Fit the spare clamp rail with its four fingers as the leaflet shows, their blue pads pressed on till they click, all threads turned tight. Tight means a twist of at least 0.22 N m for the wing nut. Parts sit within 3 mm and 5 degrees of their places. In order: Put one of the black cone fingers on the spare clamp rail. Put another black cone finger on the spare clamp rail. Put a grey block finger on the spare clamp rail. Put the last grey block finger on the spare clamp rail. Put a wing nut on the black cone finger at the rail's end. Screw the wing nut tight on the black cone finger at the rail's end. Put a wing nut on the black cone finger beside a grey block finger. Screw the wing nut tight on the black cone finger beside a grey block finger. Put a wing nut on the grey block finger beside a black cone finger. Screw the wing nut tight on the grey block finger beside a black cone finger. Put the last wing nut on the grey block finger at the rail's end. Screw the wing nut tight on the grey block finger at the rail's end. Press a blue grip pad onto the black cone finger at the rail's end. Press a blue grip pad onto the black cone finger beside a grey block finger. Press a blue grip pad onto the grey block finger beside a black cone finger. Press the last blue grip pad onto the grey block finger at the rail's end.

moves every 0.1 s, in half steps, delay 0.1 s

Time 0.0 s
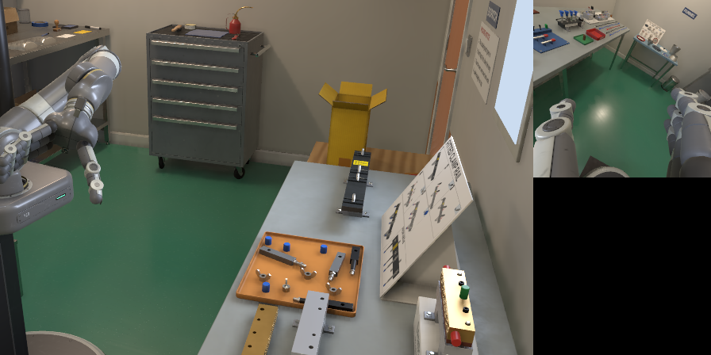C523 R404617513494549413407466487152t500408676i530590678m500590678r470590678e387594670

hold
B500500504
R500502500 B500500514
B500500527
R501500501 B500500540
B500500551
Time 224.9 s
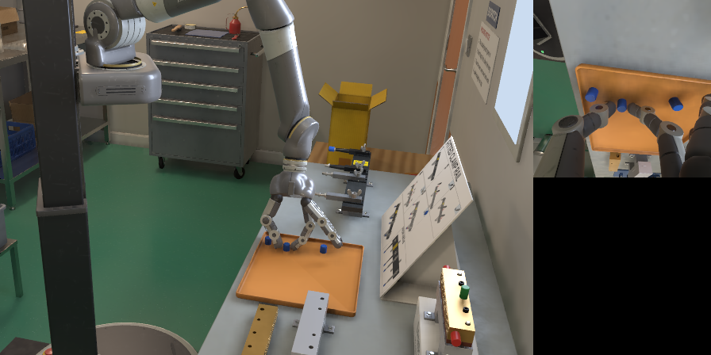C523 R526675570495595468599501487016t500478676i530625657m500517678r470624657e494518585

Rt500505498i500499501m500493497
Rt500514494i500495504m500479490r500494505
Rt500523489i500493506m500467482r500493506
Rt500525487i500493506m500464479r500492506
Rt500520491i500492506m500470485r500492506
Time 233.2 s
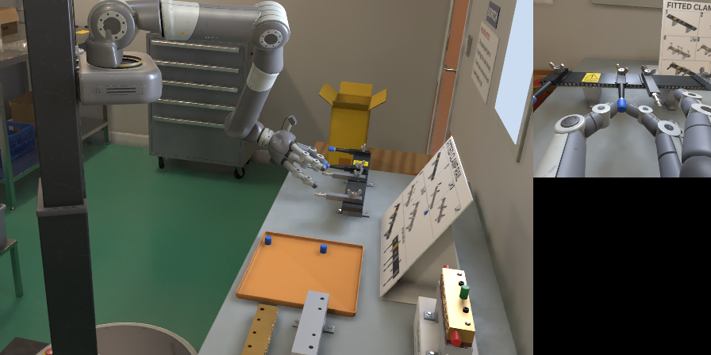C523 R554662671592533477476500403010t500481675i530594676m500515677r470594677e507554638

R499500499t500499500m500501500
Rt500498500m500502500
Rt500497500m500503500
Rt500496500m500503500
Rt500495500i500514493m500506500r500514493
Rt500497500i500520489r500517491
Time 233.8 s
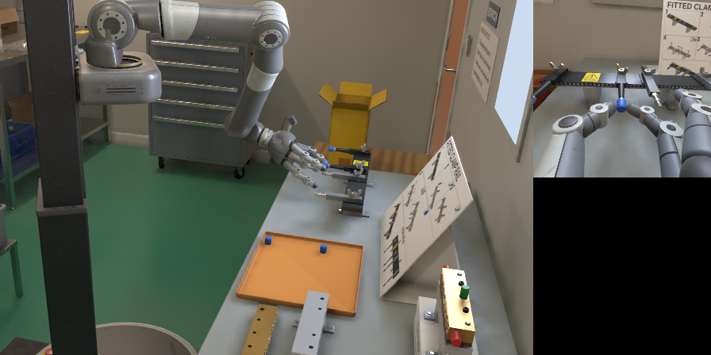C523 R554662670592533477476500403019t500477676i530595676m500519678r470594676e507554638

Rr500517490
R496496501i500515490r500516489
R483486502i500511492r500514490
R467476500i500509493r500510492
R462470486i500505495r500505495
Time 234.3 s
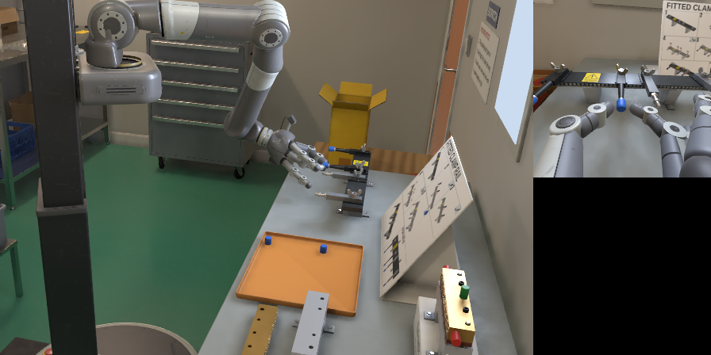C523 R552660671592533477476500403025t500475676i530620661m500523678r470621660e507552639

R464470465499502501500i500503497e502472479
R475470438495502510500e503456451
R484474419490502518500e501440436
R491478415484500524500r500501500e495432436
R494484423481498529500e489432439
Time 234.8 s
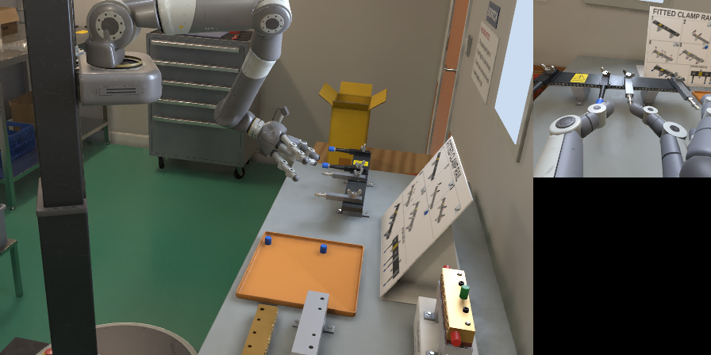C523 R545653656588541474476492403025t500475676i530624657m500523678r470624657e507538626

R498486433479494530500e485436440
R502488438478492529500e483440447
R502490441478490526500e482446454
R500492445478490526500e480450461
R500492448478488526500
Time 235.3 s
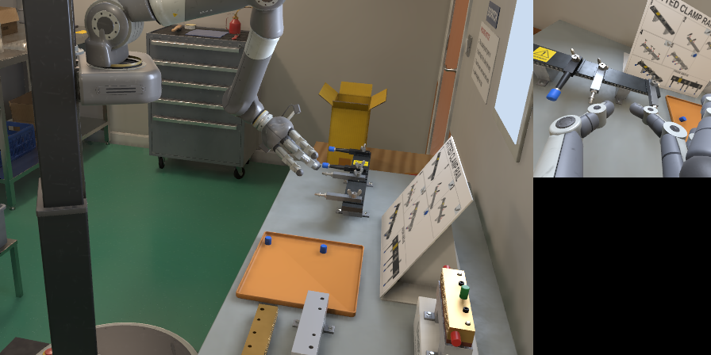C523 R545650638577557470488466407025t500475676i530624657m500523678r470625657e503522612

R502492449478486526500
R502492452479486528500
R503492453481484526500
R501492455479482525500e477464475
R500492456479482525500e478468479
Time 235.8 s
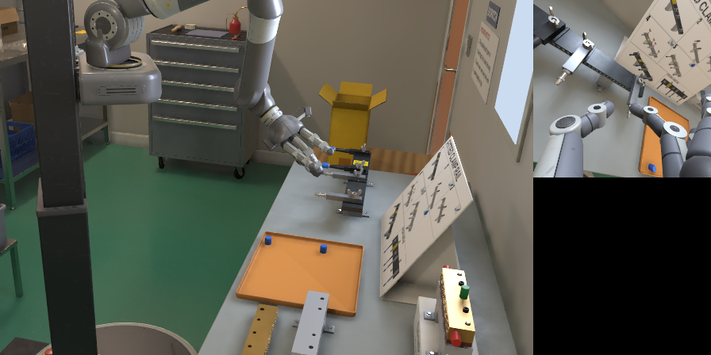C523 R546648624566568467512448416025t500475676i530624657m500523678r470625657e496510605

R501492455481482526500
R501494458482480525500
R501494458482480525500
R501492458482480525500
R501494458484480524500
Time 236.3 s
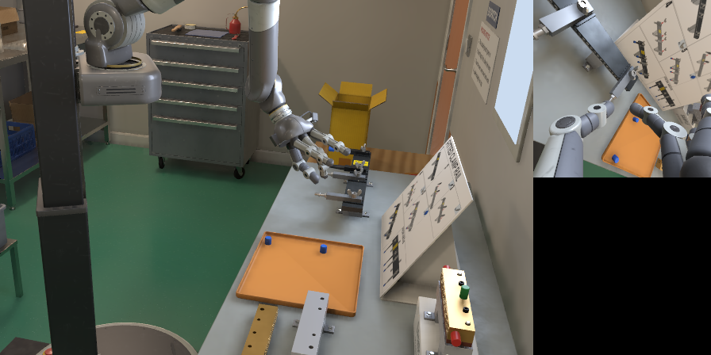C523 R547647612555576466541440431026t500475676i530624657m500523678r470625657e491502602

R501494460485478525500e485480492
R501494458485478525500e485480492
R503494456485478525500e486482497
R500496459486476526500
R501494458488476525500
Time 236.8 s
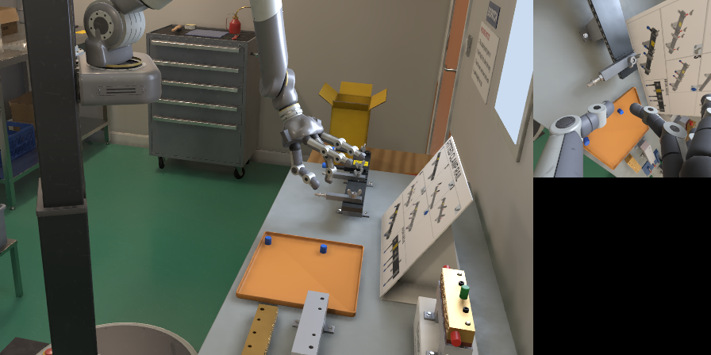C523 R547646601543583464567444452026t500475676i530624657m500523678r470625657e487497601

R500496456488476525500
R501498455489476527500
R501500455491476525500
R501502455491476525500e499504482
R500506453492476527500
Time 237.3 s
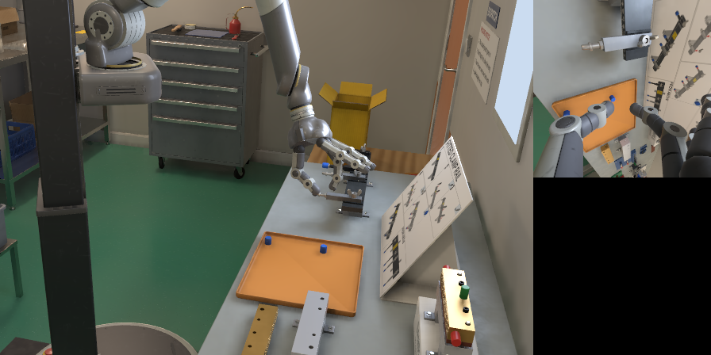C523 R548645589531588464588459475026t500475676i530624657m500523678r470625657e485496599

R502508452493476528500
R502512452495474527500
R501520455495474527500
R501528455496476528500
R503536459499476528500
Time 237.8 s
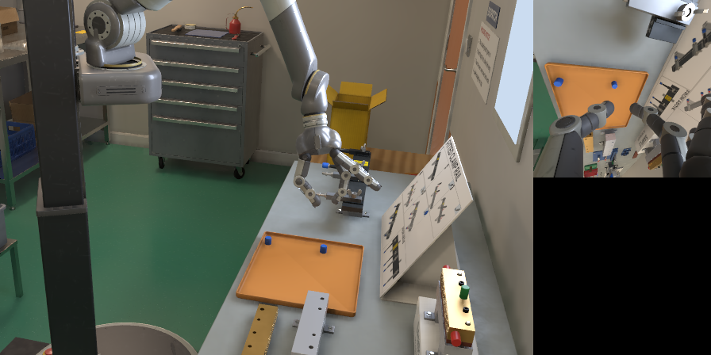C523 R549649576515592464599483499026t500475676i530624657m500523678r470625657e487503588

R501548469499480523500
R499558479499484517500
R499550487498490510500
R499534496
R499516501
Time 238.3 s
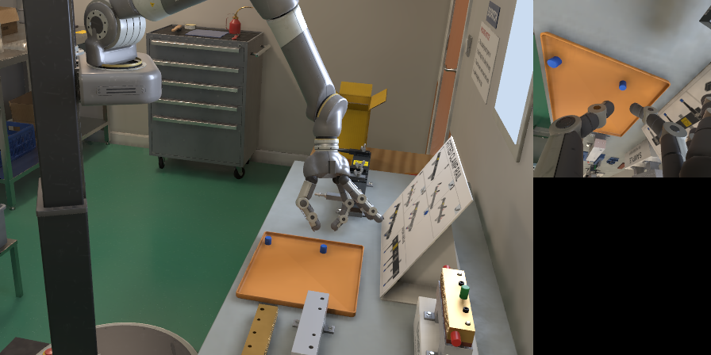C523 R549663569504594465599501514026t500475676i530624657m500523678r470625657e492516582

R497506500
hold
hold
hold
hold
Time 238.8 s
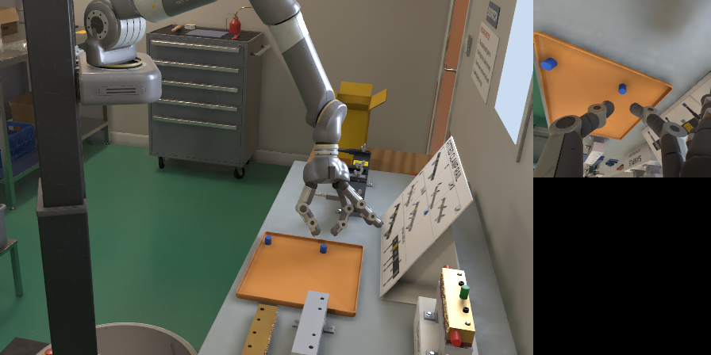C523 R549664569505594465599500514026t500475676i530624657m500523678r470625657e492517582

hold
R497512500
R499524501
R500532500
R500534500501500499500
R497530500
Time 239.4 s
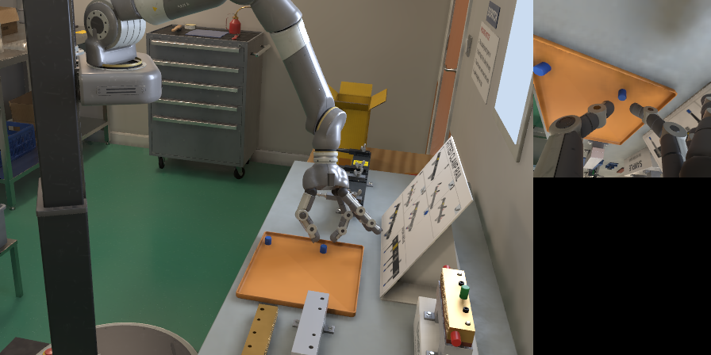C523 R549671569505594465599500514026t500475676i530624657m500523678r470625657e494522582

R497524500
R499518499500500500500
R497512500
R497504500
hold
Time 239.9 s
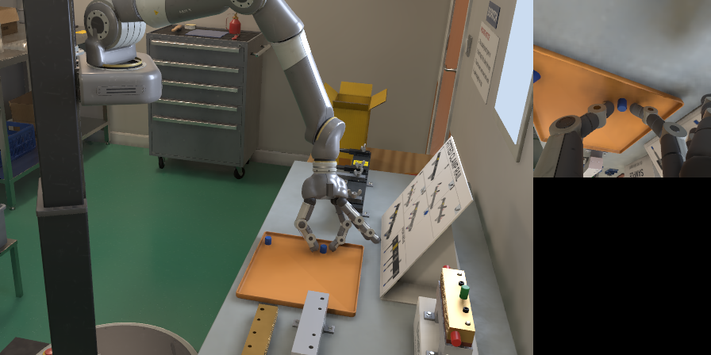C523 R549675569504594466599500514026t500475676i530624657m500523678r470625657e496526582

hold
R500500500t500505500m500496500
hold
hold
Rt500505500m500496500
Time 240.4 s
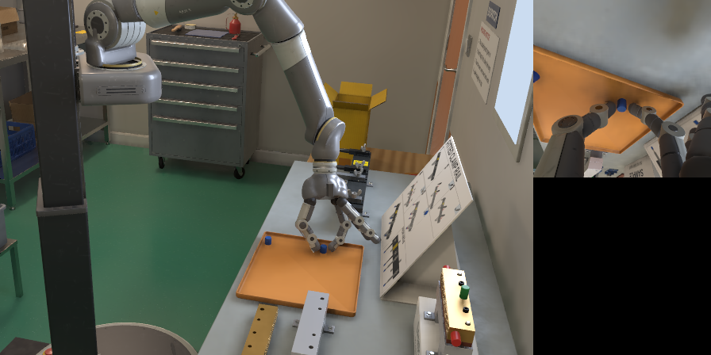C523 R549675569505594466599500514018t500479676i530624657m500520678r470625657e496526582

Rt500505500m500496500
Rm500496500
Rt500504499i500500501m500494498
Rt500513494i500496504m500479491r500496503
Rt500521489i500493506m500467482r500493506
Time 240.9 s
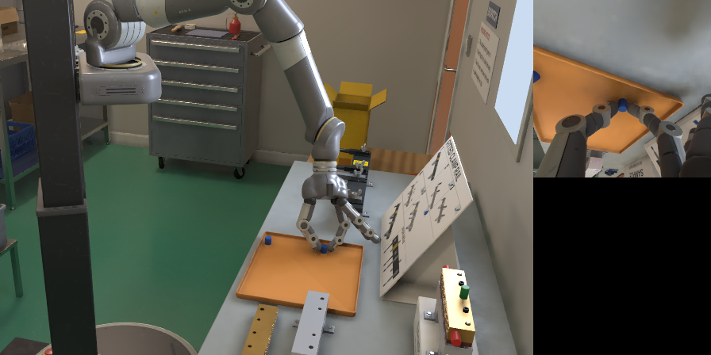C523 R549675569505594466599500514012t500482676i530624658m500517678r470623658e496526582

Rt500523488i500493506m500465480r500493506
Rt500523489i500492506m500464481r500492506
Ri500492506r500492506
Ri500492506r500492506
Ri500492505r500492505
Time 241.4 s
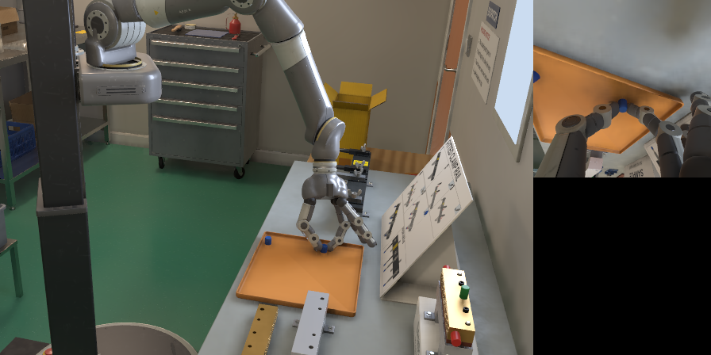C523 R549675569505594466599500514010t500484675i530612667m500517677r470612667e496526582

Ri500492505m500464480r500493505
R497486500
R497464500i500493504r500497502
R497440503500502497500r500501499
R495422510499504496500
